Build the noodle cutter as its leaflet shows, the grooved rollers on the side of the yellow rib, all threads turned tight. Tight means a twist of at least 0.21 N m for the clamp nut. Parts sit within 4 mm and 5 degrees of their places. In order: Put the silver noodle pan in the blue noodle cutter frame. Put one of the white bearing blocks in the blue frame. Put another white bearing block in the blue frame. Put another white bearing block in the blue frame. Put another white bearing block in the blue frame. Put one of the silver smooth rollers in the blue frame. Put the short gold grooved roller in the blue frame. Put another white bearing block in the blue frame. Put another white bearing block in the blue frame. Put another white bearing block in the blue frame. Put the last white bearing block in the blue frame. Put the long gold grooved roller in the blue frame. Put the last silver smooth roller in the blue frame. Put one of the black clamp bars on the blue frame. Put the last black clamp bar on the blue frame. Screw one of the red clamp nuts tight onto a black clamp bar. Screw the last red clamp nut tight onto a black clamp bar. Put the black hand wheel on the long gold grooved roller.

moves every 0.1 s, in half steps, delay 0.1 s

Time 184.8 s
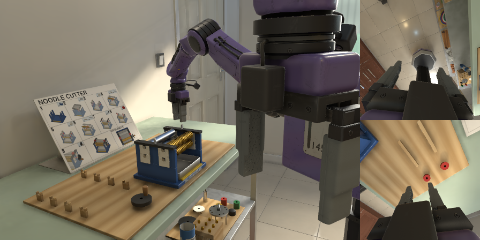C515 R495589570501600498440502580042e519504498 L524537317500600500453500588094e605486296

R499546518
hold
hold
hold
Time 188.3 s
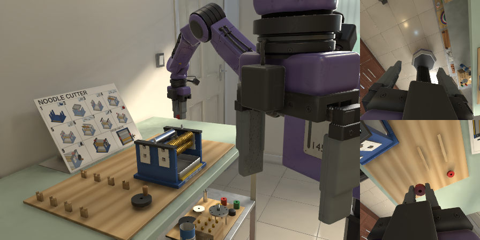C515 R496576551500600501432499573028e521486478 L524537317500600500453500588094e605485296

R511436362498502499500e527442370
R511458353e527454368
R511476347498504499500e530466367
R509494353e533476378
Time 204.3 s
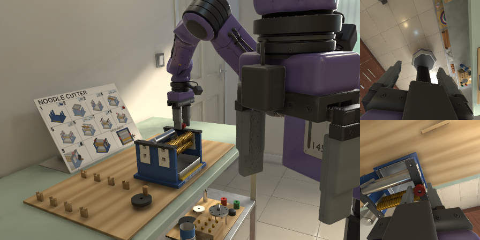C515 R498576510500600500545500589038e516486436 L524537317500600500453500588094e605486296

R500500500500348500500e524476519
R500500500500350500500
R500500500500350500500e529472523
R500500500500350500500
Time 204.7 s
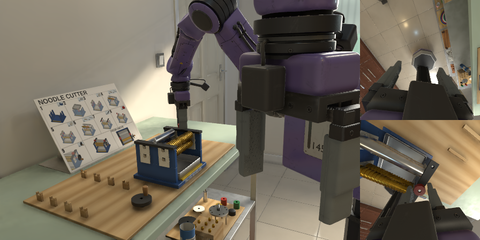C515 R498576510500600500465500594038e521482440 L524537317500600500453500588094e605486296

R500498500499350502500e533472528
R500498500499350502500
R500498500499350502500
R500500500502350501500e543470537
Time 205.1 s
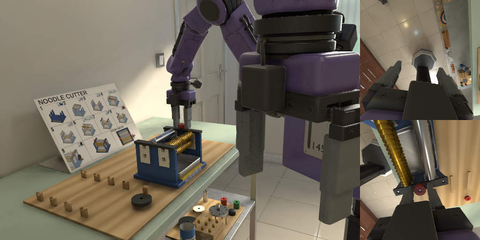C515 R498576510500600499408500539038e526477445 L524537317500600500453500588094e605486296

R500500500502356501500
R500500500502394501500
hold
R500500500500474500500
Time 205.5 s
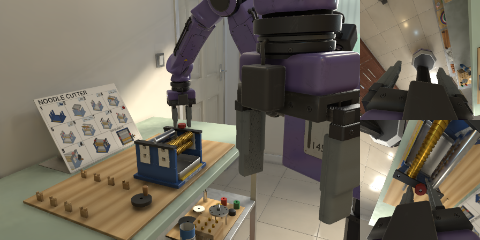C515 R498576510500600500405500470038e532473450 L524537317500600500453500588094e605485296

hold
hold
hold
R502498501500546500462e481510480
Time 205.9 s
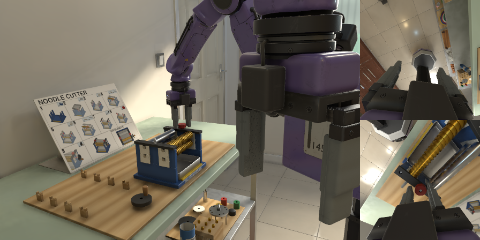C515 R498576510500600500407500464038e533473451 L524537317500600500453500588094e605485296

R502498501500592500500
R500500500500628500500e456528456
R502500501500644500500
R502500501500648500500e454532458
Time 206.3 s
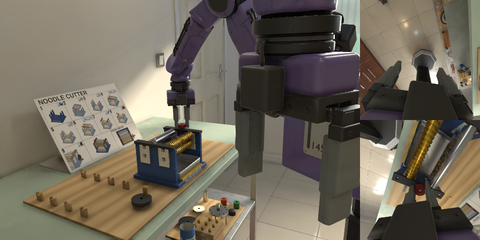C515 R497576510500600500400500499028e529475447 L523537317500600500453500588094e605485296

R502500501500650500500
R502500501500652500500e459534463
R502500501500652500500
R502500501501652498500e465534471
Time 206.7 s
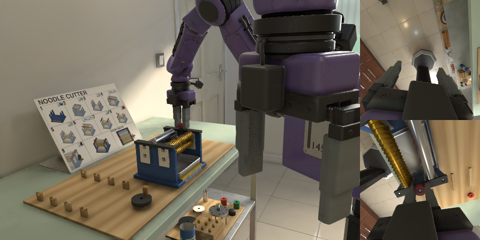C515 R498576510500600500438500578027e521481440 L523537317500600500453500588094e605486296

R501500502501652498500
R501500502500652500500e469530477
R501500502500652500500
R501500502498652499500e474530482
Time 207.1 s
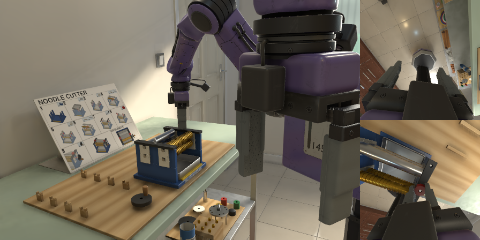C515 R498576510499600500514500599027e517486436 L524537317500600500453500588094e605485296

R501500502498652499500
R501500502498652499500e477528485
R501500502498652499500
R501500502498652499500e482522491
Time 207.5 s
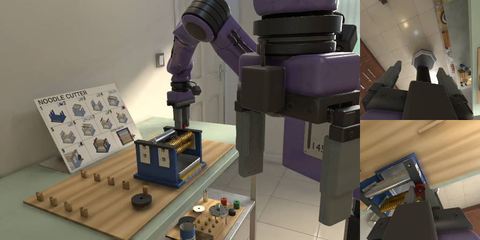C515 R498576510500600500582500557027e513490433 L524537317500600500453500588094e605486296

R501500502498652499500
R501500502498652499500e483520493
R503500503500652500500
R503500503500652500500e487518494
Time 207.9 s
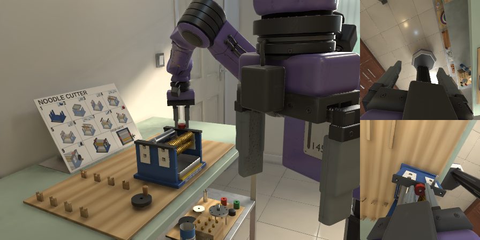C515 R497576509500600500598500480027e511493432 L524537317500600500453500588094e605485296

R503500503500652500500
R503500503500652500500e489518495
R503500503500652500500
R503500503500652500500e488516497
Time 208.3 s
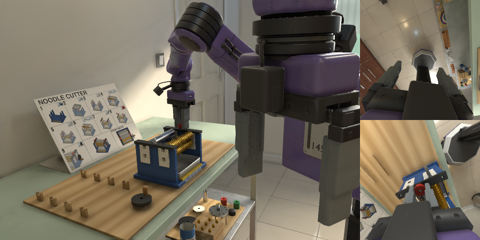C515 R497577510500600500560500420027e510494431 L523538317500600500453500588094e605486296

R503500503500652500500
R503500503498652499500e490512497
R503500503498644499500
R504500501500606500500
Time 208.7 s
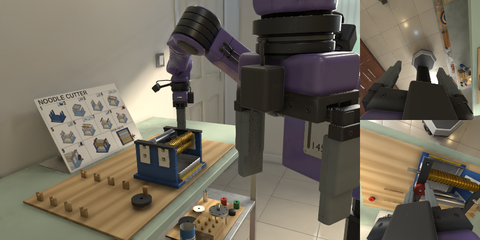C515 R497577510500600500474500404027e508497430 L523537317500600500453500588094e605486296

R504500501500562500500
hold
hold
hold
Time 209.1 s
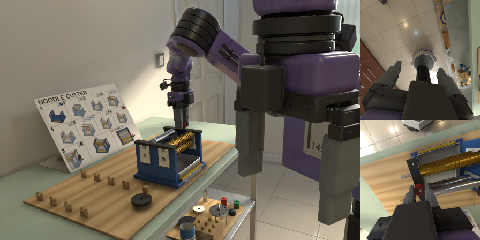C515 R497577510500600500442500419027e508497430 L523537317500600500453500588094e605486296

hold
R504500501500456500511e498502501
R504500501500410500500
R502500501500372500500e501496504
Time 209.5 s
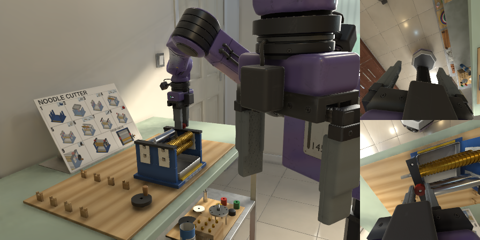C515 R498577510500600500449500414038e508497430 L524537317500600500453500588094e605485296

R500500500500358500500
R500500500500352500500e505492506
R500500500500350500500
R502500501500350500500e507490506
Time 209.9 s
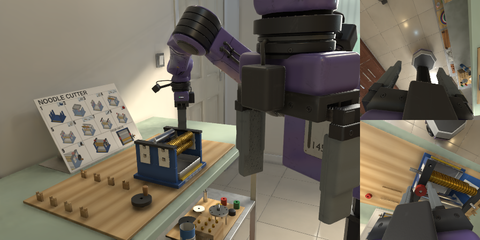C515 R498577510500600500522500402038e509495431 L524537317500600500453500588094e605485296

R500500500500350500500
R500500500500350500500e509488507
R500500500500348500500
R500500500500348500500e510486507
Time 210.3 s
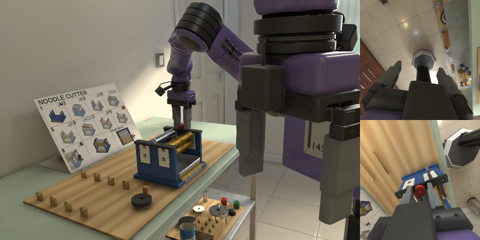C515 R498577510500600500586500449038e511493432 L524537317500600500453500588094e605486296

R500500500500348500500
R500498500500350500500e512484510
R500498500500350500500
R500500500500350500500e514482510
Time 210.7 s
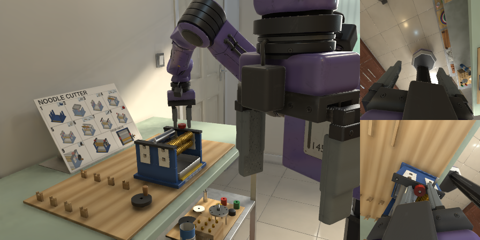C515 R498577510500600500596500528038e513490434 L524537317500600500453500588094e605486296

R500500500500350500500
R500500500500350500500e517480513
R500498500500348500500
R500500500500348500500e520478516
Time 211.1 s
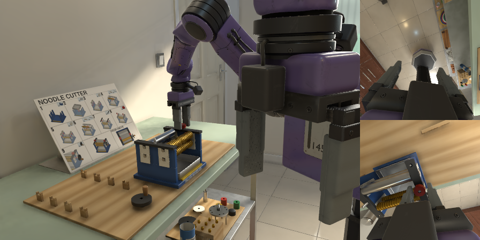C515 R498577510500600500545500589038e516487436 L524537317500600500453500588094e605486296

R500500500500348500500
R500500500499350502500e524476519
R500498500499350502500
R500500500499350502500e529472523
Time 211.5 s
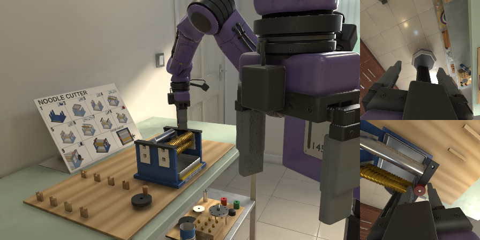C515 R498577510500600499465501594038e520483439 L524537317500600500453500588094e605486297

R502500501502350501500
R502500501502350501500
R500498500502350501500e539470532
R500498500500350500500
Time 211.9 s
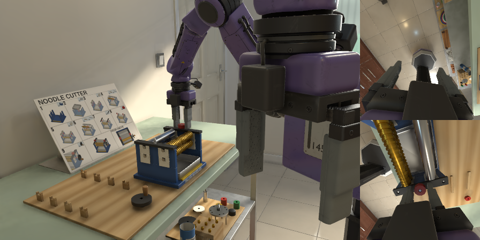C515 R498577510500600500408500539038e525478444 L524537317500600500453500588094e605486296

R500500500500356500500e539474536
R500500500500394500500
hold
R500500500500474500500
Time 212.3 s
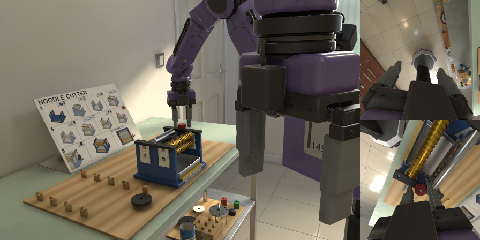C515 R498577510500600500405500470038e530475449 L524537317500600500453500588094e605486296

hold
hold
hold
R500500500500546500462
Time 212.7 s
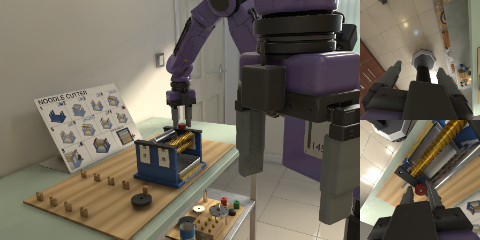C515 R498577510500600500407500464038e531474449 L524537317500600500453500588094e605486296

R500500500500592500500e471518471
R502500501500628500500
R502500501500644500500e454530456
R502500501500648500500
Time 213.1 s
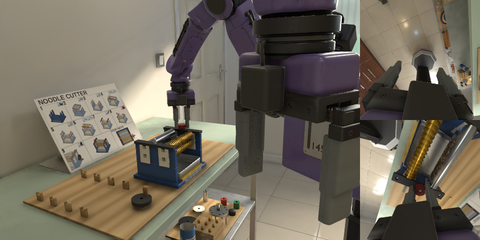C515 R497577510500600499400500508028e526477445 L524537317500600500453500588094e605486296

R502500501501650498500e457534461
R502500501501652498500
R502500501501652498500e463534469
R502500501501652498500
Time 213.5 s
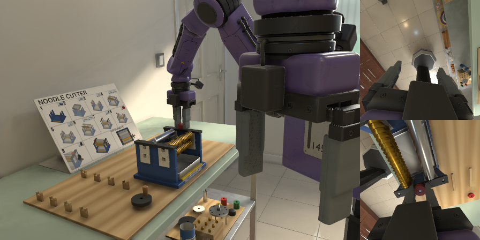C515 R498577510499600499430500571028e522481441 L524537317500600500453500588094e605486296

R501500502501650498500e468532474
R501500502499650498500
R501500502498650499500e472530482
R501500502498652499500
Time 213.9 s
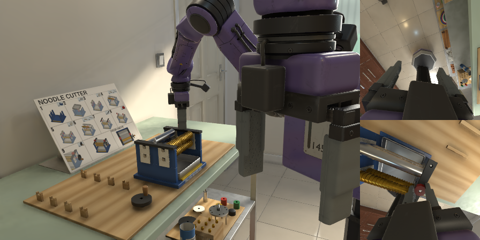C515 R498577510500600500514500599028e516486436 L524537317500600500453500588094e605485296

R501500502500652500500e477528485
R501500502500652500500
R501500502500652500500e481524488
R501500502500652500500
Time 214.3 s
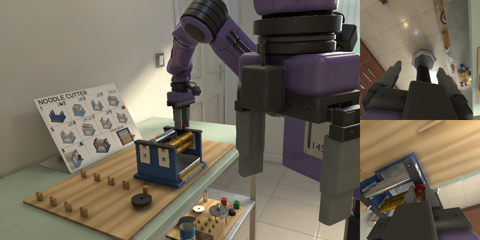C515 R498577510500600500582500557028e513490433 L524537317500600500453500588094e605485296

R501500504500650500500e484522491
R501500504500650500500
R503500505500652500500e487520494
R503500503500652500500
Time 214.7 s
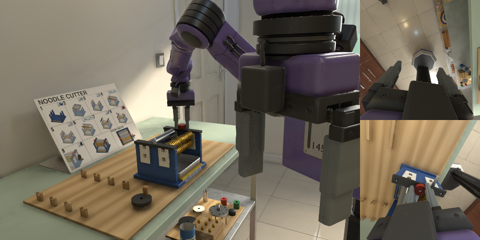C515 R497577509500600500599500490028e511492432 L524538317500600500453500588094e605486296

R503500503500652500500e487518494
R503500503500652500500
R503500503500652500500e489516495
R503500503501652498500
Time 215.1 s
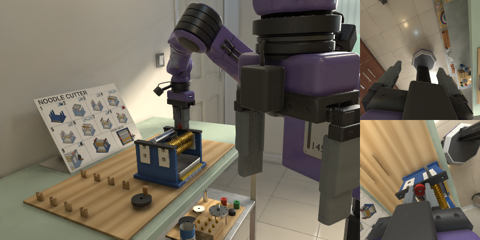C515 R497577510499600500552500415028e509495431 L523537317500600500453500588094e605485296

R503500503499650498500e489516495
R503500503499650498500
R503500503498644499500e490514497
R503500503500606500500
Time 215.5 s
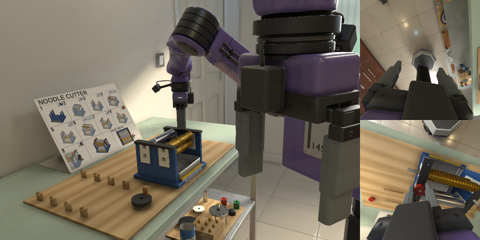C515 R497577510500600500483500401028e508497431 L523537317500600500453500588094e605486296

R503500503500562500500
hold
hold
hold
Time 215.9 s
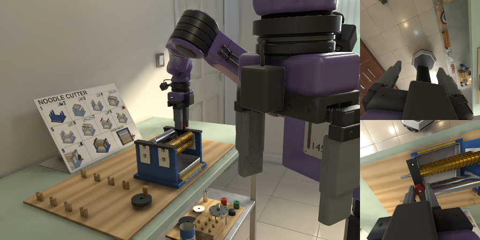C515 R497577510499600500441499419028e508498430 L523537317500600500453500588094e605486296

hold
R502500501
hold
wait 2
R502500501501454498510
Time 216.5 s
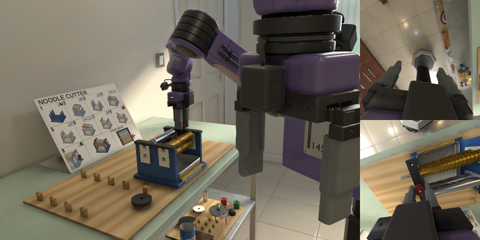C515 R497577510499600500440499420028e508498430 L524537317500600500453500588094e605486296

R504500501501410498500e501496502
R502500501500372500500
R502500501500358500500e503494503
R500500500499352502500
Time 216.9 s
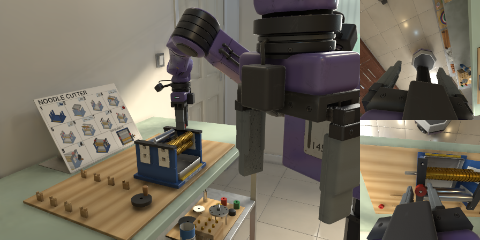C515 R498577510500600500492500400038e508497431 L524537317500600500453500588094e605485296

R500500500500350500500e505492504
R500500500500350500500e507490504
R500500500500350500500e507490504
R500498500499350502500e507488504
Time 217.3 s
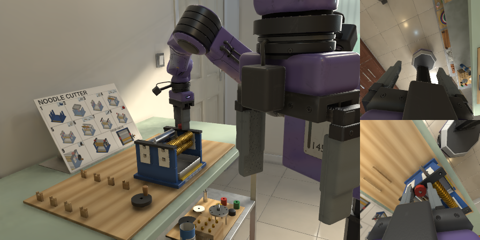C515 R498577510500600500567500426038e509495431 L524537317500600500453500588094e605486296

R500498500499350502500
R502500501500350500500e510486507
R502500501500350500500
R500500500500350500500e510486507
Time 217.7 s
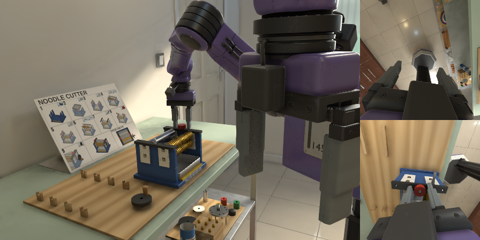C515 R498577510500600500600500497038e511493432 L524537317500600500453500588094e605486296

R500498500500350500500
R500500500500350500500e512484508
R500500500500350500500
R500500500499350502500e514482510
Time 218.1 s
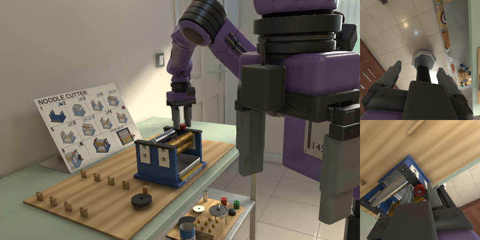C515 R498577510500600500571500571038e513490434 L524537317500600500453500588094e605486296

R500500500499348502500
R500500500500348500500
R500500500502350501500e521476514
R500500500502350501500
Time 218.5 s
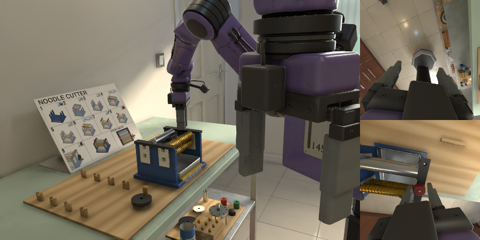C515 R498577510500600499496501600038e516486437 L524537317500600500453500588094e605486296

R500498500500350500500e524476517
R500498500500350500500
R500500500500350500500e529474523
R500500500499350502500
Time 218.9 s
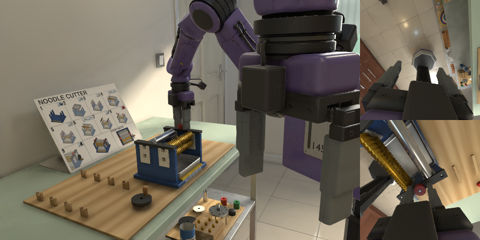C515 R498577510500600499432501573038e519483439 L524537317500600500453500588094e605486296

R502500501499358502500e530472525
R500498500501394502500
R500500500502438501500
hold
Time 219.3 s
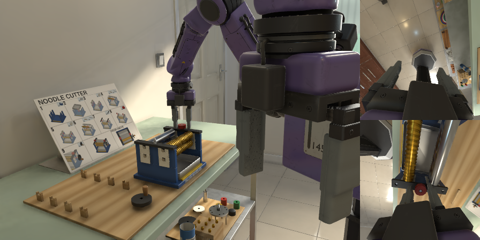C515 R498577510500600500400500509038e524478443 L524537317500600500453500588094e605486296

R500500500
hold
hold
R500500500500546500462
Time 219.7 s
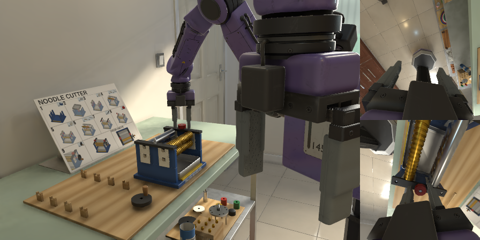C515 R498577510500600500400500505038e525478443 L524537317500600500453500588094e605486296

R500500500500592500500e476520481
R500500500500630500500
R502500499498646499500e465532471
R501500498498650499500
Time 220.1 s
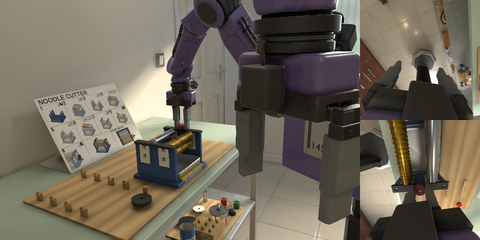C515 R498577510500600500418500558027e521481440 L524537317500600500453500588094e605486296

R500500500500652500500e468532474
R500500500501652498500
R500500500501652498500e473530480
R499500502501652498500
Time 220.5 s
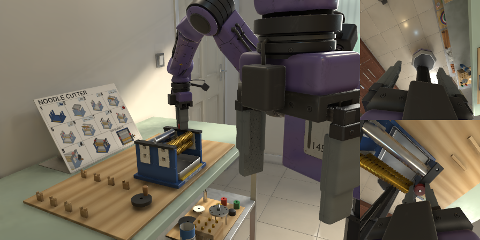C515 R498577510500600500487500599027e517486436 L524537317500600500453500588094e605486296

R499500502500652500500e476528483
R499500502500654500500
R499500502500654500500e479526488
R499500504500654500500
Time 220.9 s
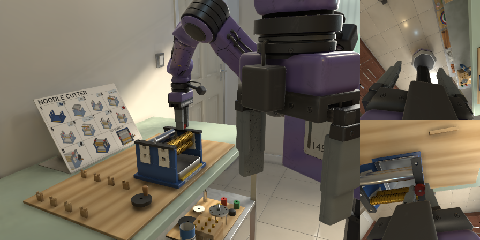C515 R498577509500600500564500577027e513490434 L524537317500600500453500588094e605485296

R501500504500652500500e482524491
R501500504500652500500
R501500504500648500500e486520492
R501500504500630500500
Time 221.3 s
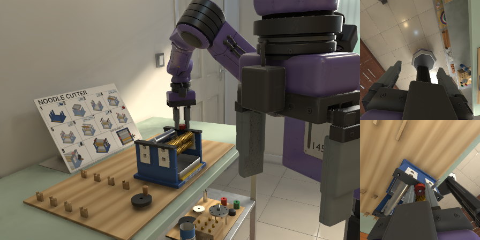C515 R497577509500600500600500505027e511493432 L524537317500600500453500588094e605485296

R503500505500606500500
R503500505500588500500e492512498
R503500505500576500500
R503500505500554500500
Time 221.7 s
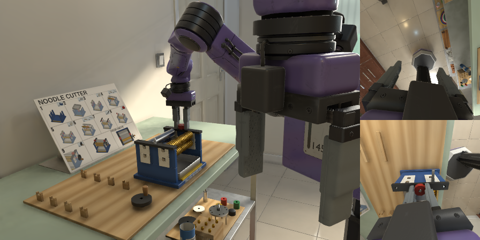C515 R497577509500600500588500453027e510494431 L523538317500600500453500588094e605486296

hold
hold
hold
hold
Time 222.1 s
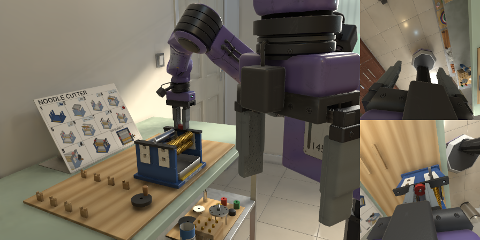C515 R497577509499600500581501442027e510495431 L523537317500600500453500588094e605486296

hold
R505500506498544499500e494506500
R505500506498582499500
R505500506499580498500
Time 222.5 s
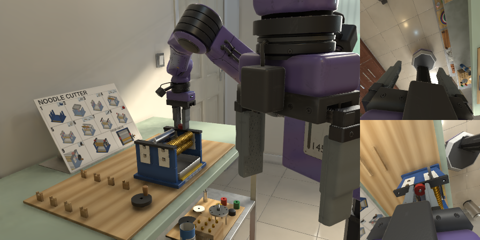C515 R497577509499600500575501434027e510495431 L523537317500600500453500588094e605486296

R505500504499552498500
hold
R505500504
hold
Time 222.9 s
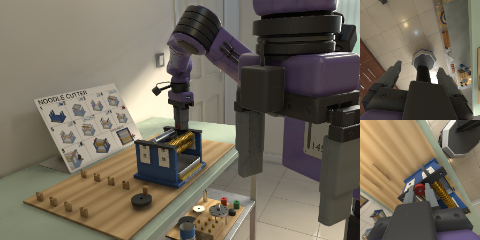C515 R497577510499600500553500415027e509496431 L523537317500600500453500588094e605486296

hold
R505500504499526498500
R505500504499546498500e496506501
R505500504498546499500
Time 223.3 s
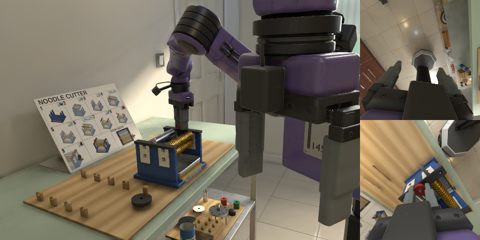C515 R497577510499600500548500412027e509496431 L523537317500600500453500588094e605486296

hold
hold
hold
hold
